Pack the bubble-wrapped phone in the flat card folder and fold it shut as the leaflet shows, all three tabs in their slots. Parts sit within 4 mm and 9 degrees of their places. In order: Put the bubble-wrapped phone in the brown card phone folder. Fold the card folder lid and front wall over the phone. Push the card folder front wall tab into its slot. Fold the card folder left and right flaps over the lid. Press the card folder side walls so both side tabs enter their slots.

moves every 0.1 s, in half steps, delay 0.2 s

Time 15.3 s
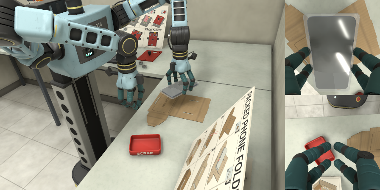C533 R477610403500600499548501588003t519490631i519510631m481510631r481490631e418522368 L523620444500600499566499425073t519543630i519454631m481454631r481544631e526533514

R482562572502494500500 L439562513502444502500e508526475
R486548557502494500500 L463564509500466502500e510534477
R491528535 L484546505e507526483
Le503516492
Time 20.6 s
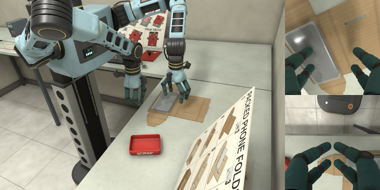C533 R479624430498600500544501590003t519490631i519510631m481510631r481490631e441525382 L523630441498600500561501421068t519543631i519458631m481458631r481544631e529543511

R515504539e527496540 L535496481498542500500t500496500i500505500m500505500r500495500
R515504539e527498540 L535498481498542500500t500495500i500505500m500505500r500495500
R515504539502500500500e525502538 L535498483498540500500t500495500i500505500m500505500r500495500
R515504539e525504538 L537496483500540498500t500495500i500505500m500505500r500495500
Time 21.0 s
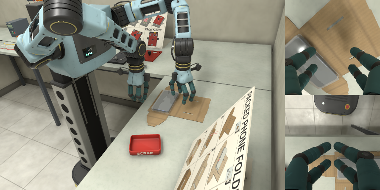C533 R482625436498600501544500590003t519490631i519510631m481510631r481490631e445524389 L529630438498600500539501408058t519538631i519464631m481464631r481538631e529546509

R515506539500500502500e525506536 L535498483498542498500t500495500i500505500m500505500r500495500
R515506539e525508536 L535498481498542500500t500495500i500505500m500505500r500495500
R515508539e523510534 L535498481498542500500t500495500i500505500m500505500r500495500
R515508539502502500500e521512532 L535496481500542500500t500495500i500505500m500505500r500495500
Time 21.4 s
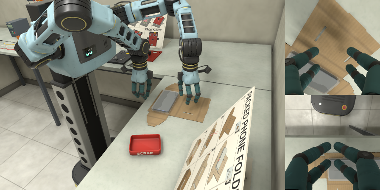C533 R485626443497600501544501590003t519490631i519510631m481510631r481490631e449524395 L535629435497600500516501401046t519532631i519469631m481469631r481533631e529548506

R515510537e520514530 L535496481500542500500t500494500i500505500m500505500r500495500
R515512537e520516530 L535498483500542500500t500494500i500505500m500505500r500495500
R515516535502500500500e520518530 L535500483498542500500t500494500i500505500m500505500r500494500
R515520533 L535504483498542500500t500494500i500505500m500505500r500494500
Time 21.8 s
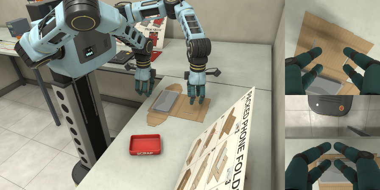C533 R488628449496600501545500589003t519490631i519510631m481510631r481490631e453526401 L542629432497600501491501400033t519525631i519475631m481475631r481527631e529550502

R513524531 L535508483498540500500t500494500i500505500m500505500r500494500
R510528525500500500500 L533520481498540500500t500494500i500505500m500505500r500494500
R508532519 L529530484500536500500t500494500i500505500m500505500r500494500
R505530512 L519538488500526500500t500494500i500505500m500505500r500494500
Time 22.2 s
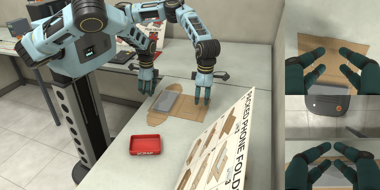C533 R491632455496600502545500589003t519490631i519510631m481510631r481490631e456530406 L548630429496600501467500406020t519517631i519481631m481481631r481520631e528554498

R502526506 L510536495500516498500t500495500i500505500m500505500r500494500
L502524498i500505500m500505500r500494500
R498506500 Li500503500m500503500r500497500
Lt500494498i500508497m500508497r500491497
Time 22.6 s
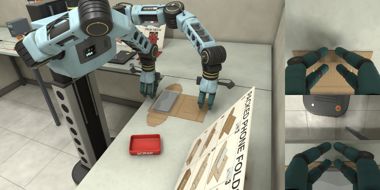C533 R492637456495600502545501590003t519490631i519510631m481510631r481490631e459533409 L551637427496600502455500410008t519511631i519487631m481486631r481513631e527558495

Lt500499500i500502500m500503500r500498500
Lt500501500
Li500499501m500499501
hold
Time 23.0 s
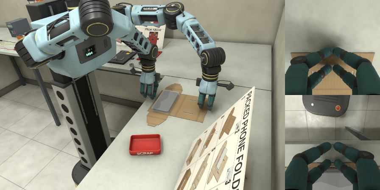C533 R492637456496600502545500590003t519490631i519510631m481510631r481490631e459533409 L551637427496600502455500411002t519509631i519490631m481491631r481509631e527559495

hold
hold
R496498498 L496496500
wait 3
R500508500 L498508500500500502500
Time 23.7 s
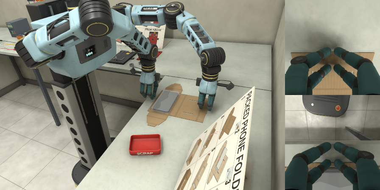C533 R492637456496600502545500590003t519490631i519510631m481510631r481490631e458533408 L551637427496600502455500411004t519510631i519490631m481490631r481510631e527558495

R502514500502500502500 L496516500502498504500
R504514498 L490516503
R504508496 L486508505
R504502496 L483504507
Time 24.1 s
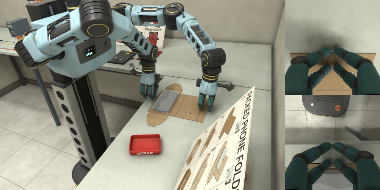C533 R493639456495600502545500590003t519490631i519510631m481510631r481490631e459535408 L551639427495600502456500410004t519510631i519490631m481490631r481510631e526560494

R502502496 L481504508
Rr500500501 L483506507
Rm500501501 L483506507
hold
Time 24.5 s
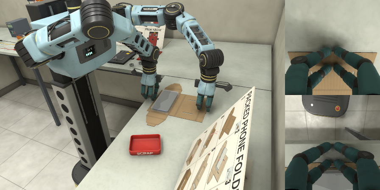C533 R493639456495600503544500590003t519490631i519510631m481510630r481490630e459535408 L549639428496600502456500410003t519510631i519490631m481490631r481509631e527559495

Lr500501500
Rr500499501 L484506505502500504500i500499501m500499501
hold
Lt499501501
hold
R506502496 L484506505498500494500m500498501
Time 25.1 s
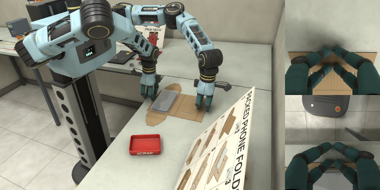C533 R492639456494600503544500590003t519490631i519510631m481510631r481491631e459535408 L549639428496600502456500410003t519510631i519491631m481491631r481510631e527559496

Rm500501501r500498501 L479506510492500481500
R506500496 L475502510488500473500e509462535
L473500512486500473500e509466535
L473500512488500477500t498501500e504468530
L473502512488500479500i500498500m500497501r500500501
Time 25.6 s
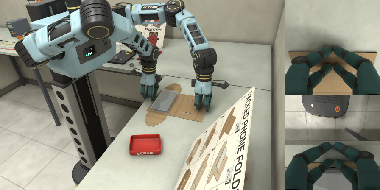C533 R492638456494600503544500590003t519490631i519510631m481510631r481490631e459535408 L548638428508600496456500410003t519510631i519490631m481491631r481510631e528554501

L473502510490500481500
L473500510493500483500
L485494507502500500500
L504486498516500529500t498501500
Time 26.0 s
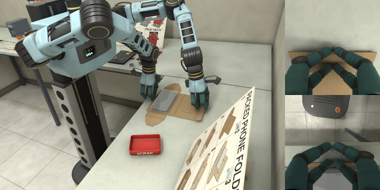C533 R492638456494600503544500590003t519490631i519510631m481509631r481490631e459535408 L547637429523597488456499410003t519510631i519490631m481490631r481510631e529550504

Rm500502501 L521486490526500552500m500501500
L533492481531500564500
L534500479527500560500t500499500i500501500
Rr500499500 L519512484520500547500t501499500i500501500
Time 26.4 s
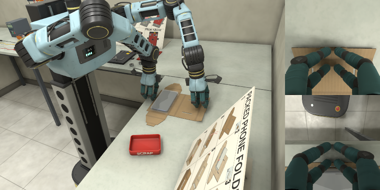C533 R493638456495600503544500590003t519490631i519510631m481510631r481490631e459535408 L548635429508600497456501410005t517511631i519489631m481489631r481510632e528554498

L504518494512500529500
L490514503
Rm500501500 L485504507
Rr500501500 L483492509
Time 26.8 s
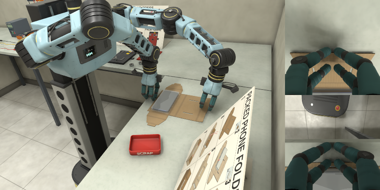C533 R493638455495600503544500590003t519490631i519510631m481510632r481489631e459535408 L551637427481598509456500410004t518510631i519490631m481490631r481510632e522564485

L481486512
L477482512500500500500
L473484512
L465490515500500500500
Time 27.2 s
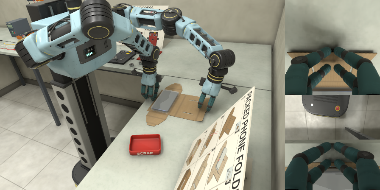C533 R493638456495600503544500590003t519490631i519510631m481511631r481490631e459535408 L549636428482598509456500410004t519510631i519490631m481490631r481510632e524561489

L461498517500500498500t499501500
L456504522498500494500
Rm500499500 L452514524495500490500
L460524521495500490500i500499501
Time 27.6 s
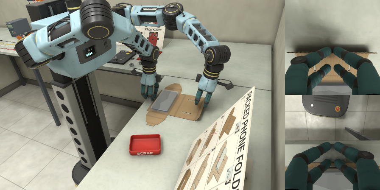C533 R493638456494600503544500590003t519490631i519510631m481511631r481490631e459535408 L546633429483598508456500410002t519509631i519490631m481490631r481510632e526558493

L467526517495500490500
Rr500501499 L475526512t500502501
Li500498501
Rm500499499 L496492500498500496500
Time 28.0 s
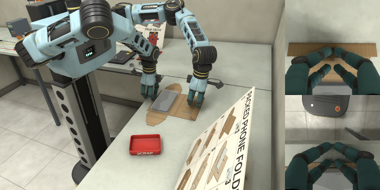C533 R493638456495600503544500590003t519490631i519510631m481511631r481490631e459535408 L539637433490599505456500410002t518510631i519491631m481490631r481510632e528556501

L508470495498500494500
L535448481495500488500i500498501
L558440471493500487500
L573456462493500485500t500499500e489488469
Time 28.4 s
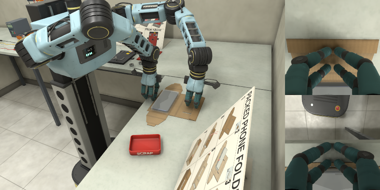C533 R493639456495600503544500590003t519490631i519510631m481510631r481490631e459535408 L539635433493600503456500410004t519511631i519490631m481490631r481510632e529553502

L575482462493500485500i500500499
L558518469495500486500
Rm500500501r500500501 L535542481495500490500
L511556493
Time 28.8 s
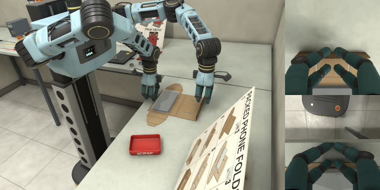C533 R493639455495600503545500590003t519490631i519510631m481510631r481490630e459535408 L551629427501600499456500410005t519510631i519489631m481490631r481510632e527553496

Rr500499501 L498554500
L485540507
L477520510
Rr500499500 L473506512
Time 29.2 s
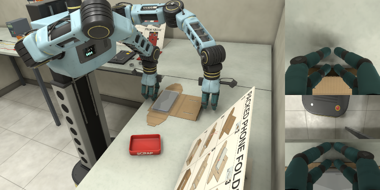C533 R493638455495600503544500590003t519490631i519510631m481510631r481490631e459535408 L554637425503600498456500410004t519510631i519490631m481490631r481510632e527558495

Rm500501500 L473502512
L481502510r500501500
hold
hold
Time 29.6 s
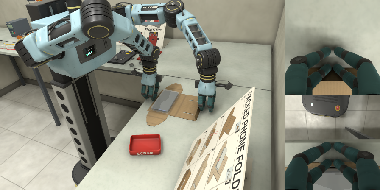C533 R493639456495600503544500590003t519490631i519510631m481509631r481490631e459535408 L551639427504600497456499410004t519510631i519490631m481490631r481510631e528556497

hold
L490492503
L490486503
L490478503m500499500
Rm500502501r500499501 L488476505
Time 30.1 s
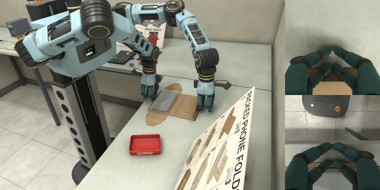C533 R493639456494600503544500590003t519490631i519510631m481510631r481490631e459535408 L551638427505600497456499410004t519510631i519490631m481490631r481510631e528556498

L486470505502500502500
L483460507502500504500
L479452510505500508500r500501500
Rr500498500 L473448512507500511500
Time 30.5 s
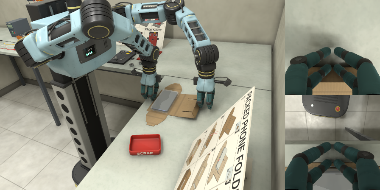C533 R493638456494600503544500590003t519490631i519510631m481510631r481491631e459535408 L550634427505600497456499410004t519510631i519490631m481490631r481510631e528553499

L465448515507500511500
L457450519507500511500
Rr500498501 L450454522505500510500
L442460527505500510500m500498501e500468526
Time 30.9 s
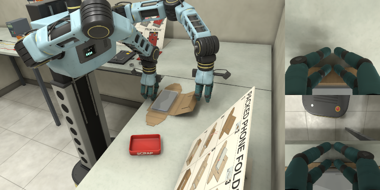C533 R493639456494600503544500590003t519490631i519510631m481510631r481490631e459535408 L547626429500600499456500410004t519510631i519490631m481491631r481510631e528550501

L430466532e501468534
Rm500503501 L425476536
L452506522500500498500
L488540505498500494500
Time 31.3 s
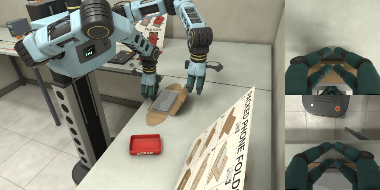C533 R493639456495600503544500590003t519490631i519510631m481509631r481490631e459535408 L537618434496600501456499410004t519510631i519490631m481490631r481510631e528544507

L510574495497500492500r500501501
L510590495497500492500m500499501
L500594498495500492500
L494586502495500492500
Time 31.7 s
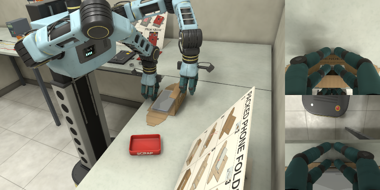C533 R493638456495600503545500590003t519490631i519510631m481510631r481490631e459535408 L534623435498600500456500410004t519510631i519489631m481489631r481510631e529545508

L488562505495500492500m500501500r500499500
L486534505
L485512507498500494500
L481502508
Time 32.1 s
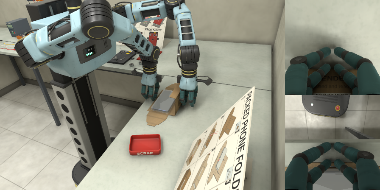C533 R493638456495600503545500590003t519490631i519510631m481510631r481490631e459535408 L534638435503600498456500410004t519510631i519489631m481489632r481511632e529552506

L479502510
Rm500502500 L477502510m500500499e500494504
Le498490500
hold
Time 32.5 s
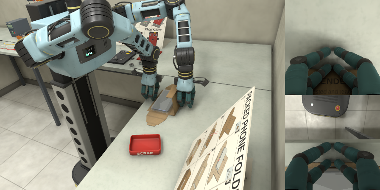C533 R493638456495600503544500590003t519490631i519510631m481510631r481490631e459535408 L532638436505600497456500410004t519510631i519489631m481490631r481510631e530551507

L486502505r500500499
Rm500501501
Lm500500501
Lr500501500
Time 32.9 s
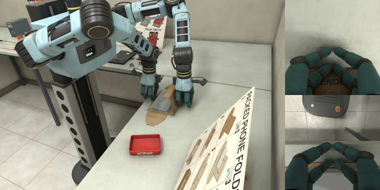C533 R492639456494600503544500590003t519490631i519510631m481511631r481490631e459535408 L531638437505600497456499410004t519510631i519489631m481490631r481509631e529549507

Rm500501501 L488498505
L486492505
L486486505
Rm500501500 L486484503502500504500
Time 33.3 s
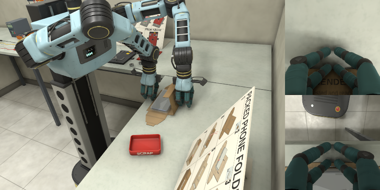C533 R492638456494600503544500590003t519490631i519510631m481510631r481490631e459535408 L531638437505600497456500410004t519510631i519489631m481491631r481510631e529549507

L488486503505500510500
L490488503507500515500r500500501
L490490503512500521500m500498501
R504500496 L488490503514500529500m500498500
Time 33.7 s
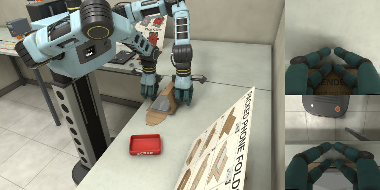C533 R492638456494600503544500590003t519490631i519510631m481510631r481490631e459535408 L530635437503600498456500410004t519510631i519489631m481491631r481510631e529549508

Rm500500501 L484492505514500531500
L482494505512500527500
L479496510510500521500
L473498510507500515500
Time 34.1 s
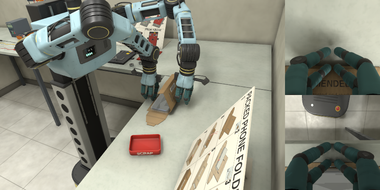C533 R493638456495600503544500590003t519490631i519510631m481510631r481490631e459535408 L528634438487599506456500410004t519510631i519489631m481490631r481510631e529552506

L483500507
L504500496502500502500
Rm500501500r500499500 L525504486500500498500
R502504496 L536512479
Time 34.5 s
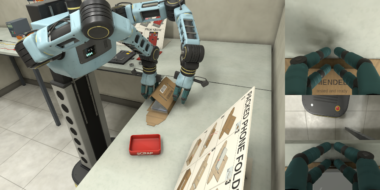C533 R493638456495600503544500590003t519490631i519510631m481510631r481490631e459535408 L525634440479597509456499410004t519510631i519489631m481490631r481510631e529553506

R500500500 L537510481502500504500
R494496504 L531498484505500508500r500500499
R490472501500490500500 L523482488507500511500m500501500
R487436487500474500500r500501500 L517474489507500513500
